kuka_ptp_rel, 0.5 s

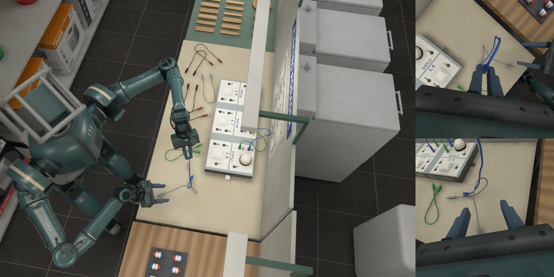R joints 72 27 -93 116 -152 51 57, 449 72 149, 52 60 -60, 76 -66 1, 60. L joints 106 64 -90 111 -83 76 9, 476 236 294, 33 -26 -91, -64 -77 -1, 11. Torso joints 409. Base. Camera 829 -239 1572, -23 41 -88, 85 53 3

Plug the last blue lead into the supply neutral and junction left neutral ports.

R: PTP_REL {A1 -1.09, A2 -10.17, A3 -0.14, A4 -9.58, A5 1.14, A6 -2.55, A7 -3.08}
L: PTP_REL {A1 8.48, A2 6.34, A3 3.99, A4 9.90, A5 -4.92, A6 -2.56, A7 19.51}
L: GRIP(0.0)
